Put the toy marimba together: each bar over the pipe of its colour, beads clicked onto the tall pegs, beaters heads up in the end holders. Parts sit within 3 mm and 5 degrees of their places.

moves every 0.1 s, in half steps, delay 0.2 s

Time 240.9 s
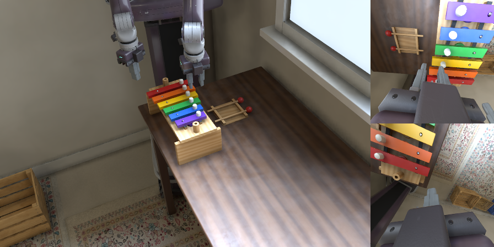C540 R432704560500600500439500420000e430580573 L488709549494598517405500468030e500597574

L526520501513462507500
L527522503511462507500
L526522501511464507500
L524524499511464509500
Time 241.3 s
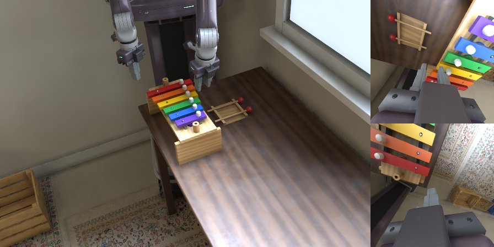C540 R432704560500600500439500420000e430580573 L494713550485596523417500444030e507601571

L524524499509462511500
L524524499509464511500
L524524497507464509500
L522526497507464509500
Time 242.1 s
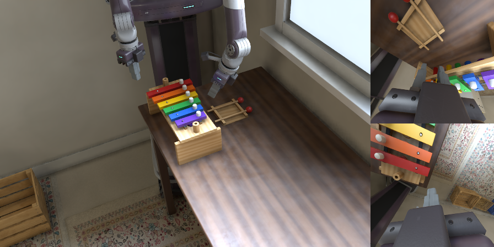C540 R432704560500600500439500420000e430580573 L504722551458589520458500409030e524611569

L520526496503462512500
L519526494502462514500
L519528494502464514500
L519530494502464514500
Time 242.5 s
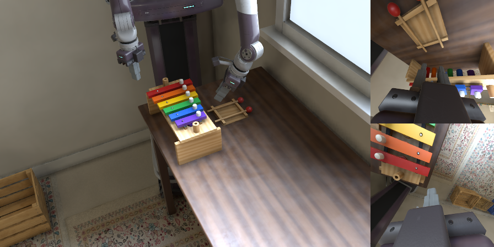C540 R432704560500600500439500420000e430580573 L508726550446584509484500401030e533617570

L519530492499464512500
L517532492497462512500
L517532492497462512500
L515532492497464512500
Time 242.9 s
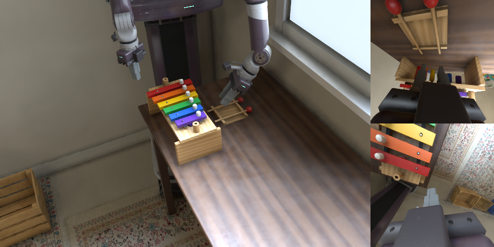C540 R433704560500600500439500420000e430580573 L511732550438578494510500401030e540623572

L513528490497470510500
L509524493497474508500
Re499490512 L503518494497482506500e517506506
L501512494498490504500
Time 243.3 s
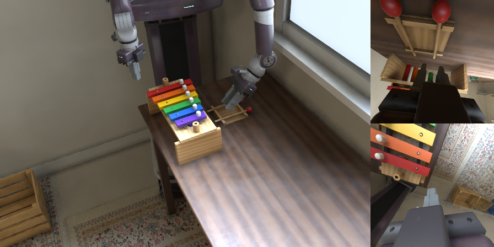C540 R433704560500600500439500420000e430580573 L514737549435572478532500405030e545630575

hold
L500504496500498500500
L500504498
hold
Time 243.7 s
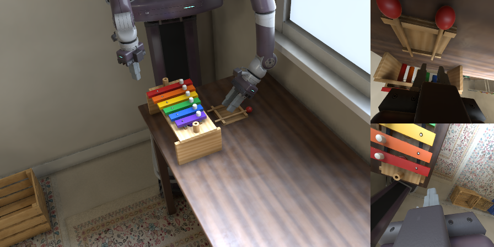C540 R433704560500600500439500420000e430580573 L514738548434571474537500407030e546631575

hold
hold
L502514498
L504524500
L506532499
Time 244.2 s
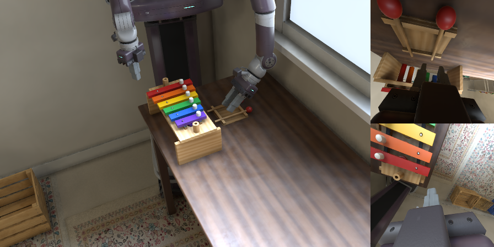C540 R433704560500600500439500420000e430580573 L514739548435571474537500407030e546632575

L508536499
L506538499
L504536498
L502528498
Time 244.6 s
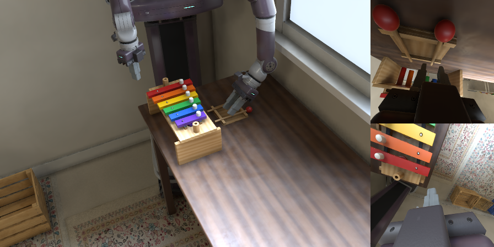C540 R433704560500600500439500420000e430580573 L515745549434571474537500407030e547639576

L502520498
L502512496
L500508496
L500506496
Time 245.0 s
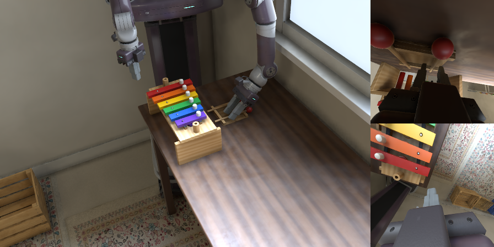C540 R433704560500600500439500420000e430580573 L515749549434571474537500407030e547643576

hold
hold
hold
L502504498500500500470
hold
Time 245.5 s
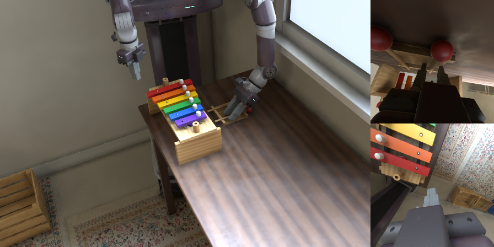C540 R433704560500600500439500420000e430580573 L515750549435571474537500407030e547643576

hold
L500504496
hold
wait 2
L502488498500502498500
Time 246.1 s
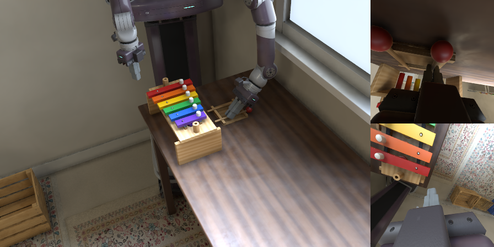C540 R432704560500600500439500420000e430580573 L515750549435571474537500407007e547643576

L502474498499506494500
L502468498498512486500
L502468498498520480500
L502466496497526476500
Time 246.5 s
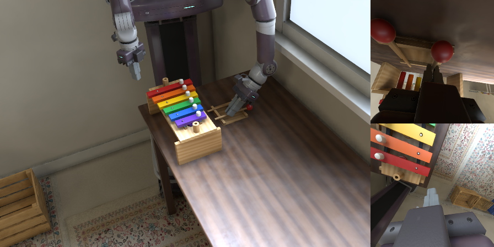C540 R433704560500600500439500420000e430580573 L516745549437574476533497406007e546636575

L500466496497528472500
L499466494497528472500
L499466492497530472500
L499464488497530474500
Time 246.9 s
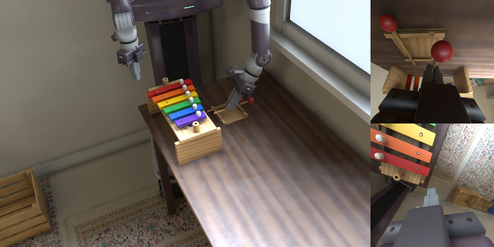C540 R432704560500600500439500420000e430580573 L516737549449584484514489402007e540623573

L498464486495530474500
L496466484495530474500
L496468482495530474500
L494468481495530474500
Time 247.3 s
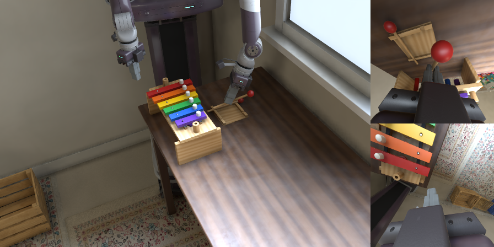C540 R432704560500600500439500420000e430580573 L515729548463592490490485402007e532612572

L494468481495530474500
L491468479497530476500
L491468477495530476500
L489470475495532476500
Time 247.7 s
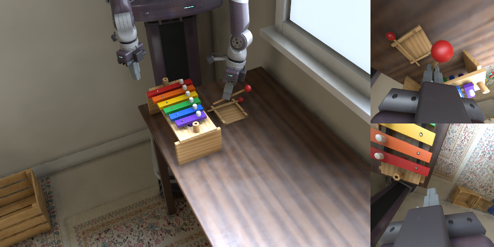C540 R432704560500600500439500420000e430580573 L513722545478597492466485407007e523603572

L487470475495532474500
L485470476493530477500
L483470472489530479500
L480468466482530484500
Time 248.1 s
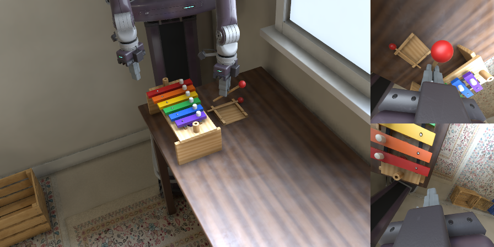C540 R432704560500600500439500420000e430580573 L511715541494599491444489418007e515596572

L477468462475528491500
L475468461471526495500
L475470459470524498500
L473470457470524498500
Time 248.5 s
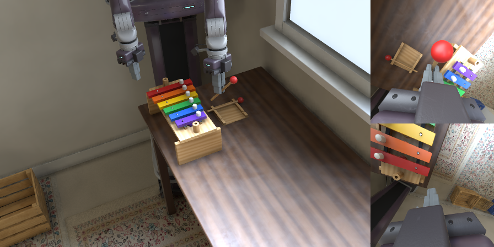C540 R432704560500600500439500420000e430580573 L506708534499597475428482433007e509591575

L473470457469524496500
L473472457469524496500
L471474457467524496500
L469476455467524494500
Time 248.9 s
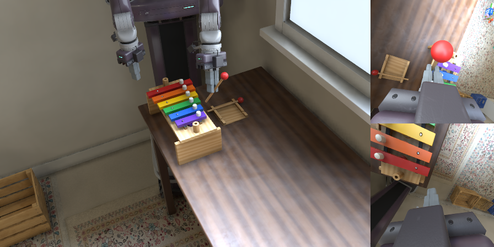C540 R432704560500600500439500420000e430580573 L500701526495589455417471452007e506588578

L469476455469522492500
L468478453474522487500
L468484453480520480500
L468490451485516472500
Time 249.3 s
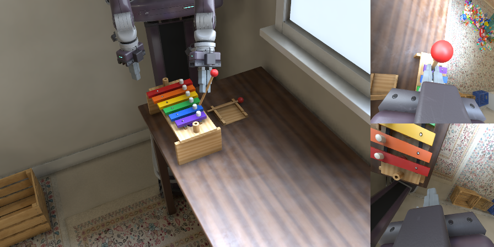C540 R432704560500600500439500420000e430580573 L493695517491578438409469474007e503588578

L470496453490512465500
L473504461494510466500
L478514468496508470500
L487520479497506476500
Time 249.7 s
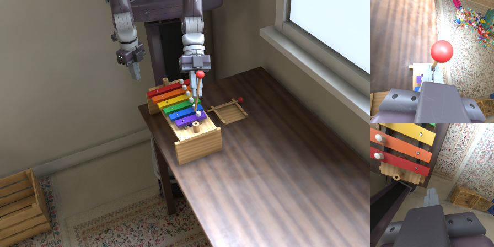C540 R432704560500600500439500420000e430580573 L486693508501573431402488486007e495592577

L495522489498504482500
L499520494
L502520496
L502516496
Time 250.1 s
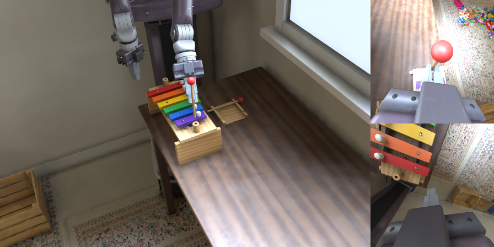C540 R432704560500600500439500420000e430580573 L484697506508571430401500489007e491597575

L500512496
L500508498
L500506498
hold
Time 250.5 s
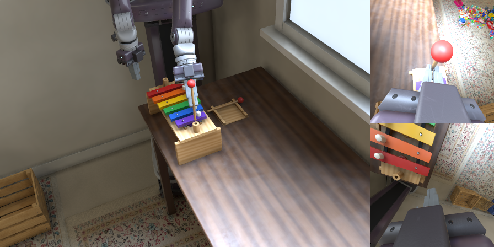C540 R432704560500600500439500420000e430580573 L484699505508571430401500489007e490599575

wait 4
L501510490
L500514486
L500514486
L503508488
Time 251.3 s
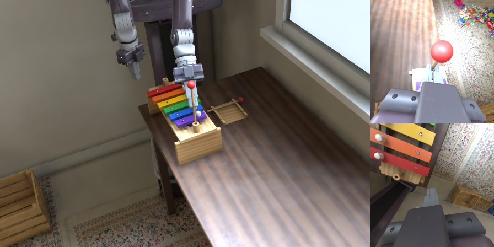C540 R432704560500600500439500420000e430580573 L484700505508571430401500489007e491600574

L503508490
L501508494
L502510496
L500512496
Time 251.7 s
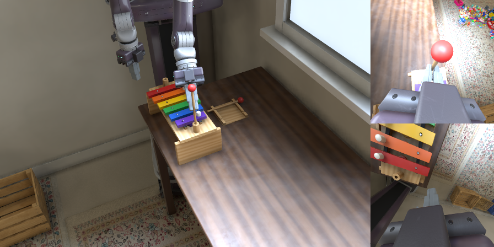C540 R432704560500600500439500420000e430580573 L484702503508571430401500489007e491602573

L500510496
hold
hold
L502514496
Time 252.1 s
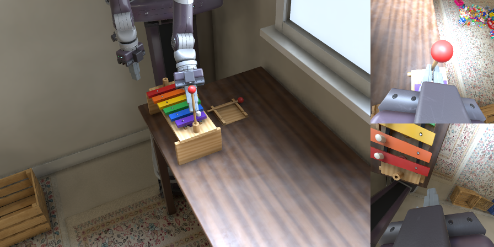C540 R432704560500600500439500420000e430580573 L484703503508571430401500489007e491603573

L502524498
L502532498
L500532498
L500526496
L500518496
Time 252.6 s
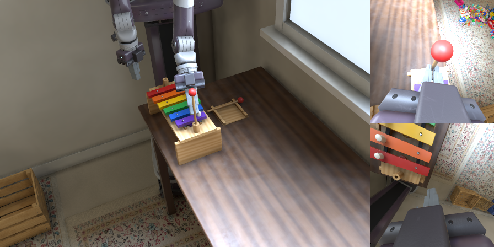C540 R432704560500600500439500420000e430580573 L485707503508571430401500489007e490607571

L500510498
hold
hold
hold
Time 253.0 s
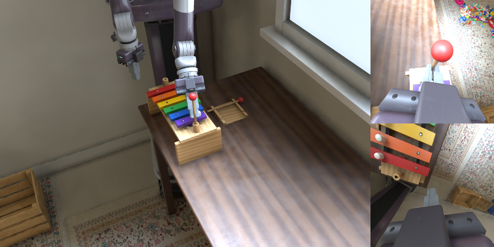C540 R432704560500600500439500420000e430580573 L484710503508571430401500489007e490609571

hold
hold
L500504498
hold
hold
L502504498500500500523
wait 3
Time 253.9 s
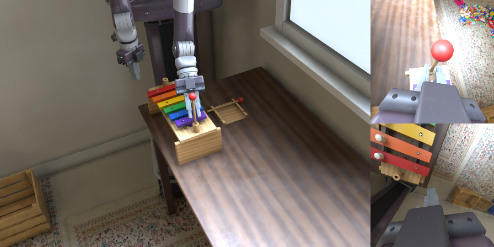C540 R432704560500600500439500420000e430580573 L484710504508570429401500489030e490609571

R498492496 L500500500
R492474497 L499492508
R480452498500502500500 L496478521
R464432498500504500500 L494466535
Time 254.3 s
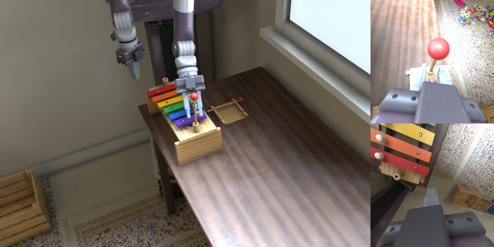C540 R431701560501600500439500420000e429577575 L484709505508571430401500489030e490607572

R449420496500504500500 L496462535503498506500
R437416495502504502500 L499466522504496518500
R437422495502504502500 L506476519505494528500
R445436494 L513490527506494534500
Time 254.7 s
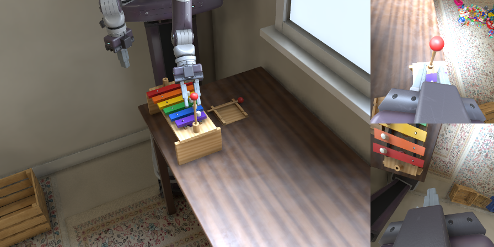C540 R421685560501600500437500422000e421566587 L483701512505572430401495488030e490598575

R457456495500502502500 L518500536508492537500
R469476496500502502500 L519510540511490539500
R481492496 L519518540516486532500
L521524542524484519500
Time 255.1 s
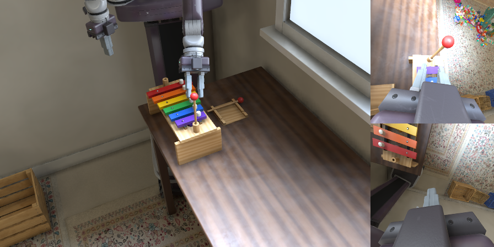C540 R412674560501600500436500423000e416560595 L487700519491575435406471481030e498592577

R500502496 L525528541529482511500
L525530541533480506500
L523530542535478504500
L523530542535478504500
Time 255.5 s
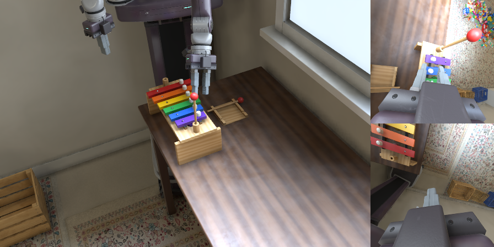C540 R411674559500600500436500423000e415560595 L492704528490585449413468463030e502591577

L523530540533478504500
L523532540532478502500
L523532538534478500500
L521532540534478500500
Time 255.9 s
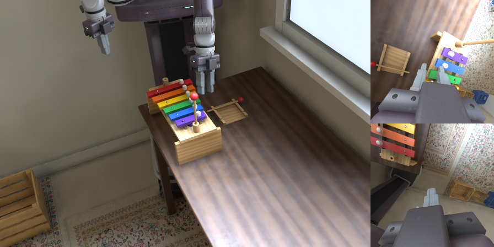C540 R411674559500600500436500423000e415560595 L496710538495595469421478443030e503592576

L523530538529476505500
L522528534523474509500
L515526526518472516500
L511524521513472521500e533506504
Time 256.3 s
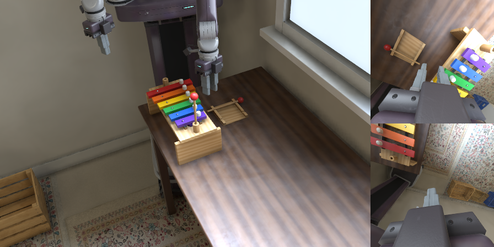C540 R411674559500600500436500423000e415560595 L501716546496599489433489426030e506595574

L510524519509470523500
L510524519509470523500
L508522517509470523500
L508522517507470525500
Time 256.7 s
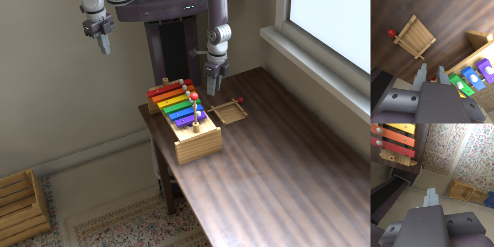C540 R411674559500600500436500423000e415560596 L503721552482598495452486413030e514600574

L508524517507468523500
L510522517509468523500
L508522517509468523500
L508524515507470523500
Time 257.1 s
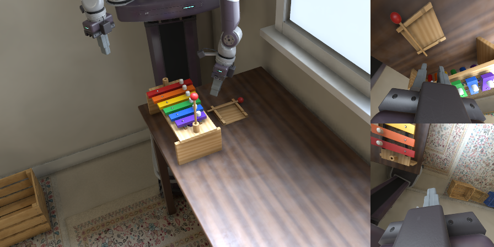C540 R411674559500600500436500423000e415560595 L504725557466594494475485404030e522606575

L508526515507470523500
L508524513507470523500
L507524511505468524500
L507524511505468526500
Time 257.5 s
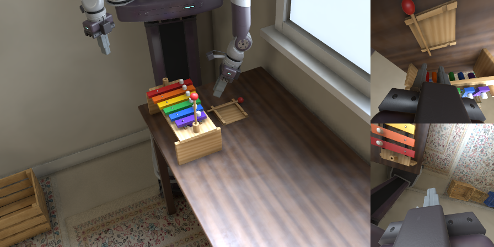C540 R411674559500600500436500423000e415560595 L506730561452587490499488401030e531613577

L507526511505470526500
L507528509505470524500
L505526507505472522500
L504524504502478520500
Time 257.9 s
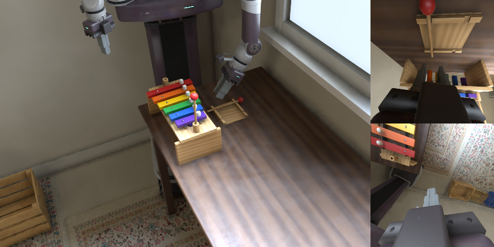C540 R411674559500600500436500423000e415560595 L507734564441578481523494403030e539622580

L502518500502484514500
L502514498501490510500
L502510496501494506500
hold
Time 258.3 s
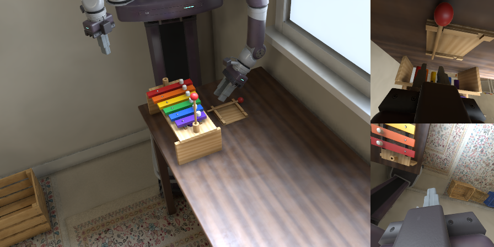C540 R411674559500600500436500423000e415560595 L507738565435572475536499407030e544629581

L500504498
hold
hold
hold
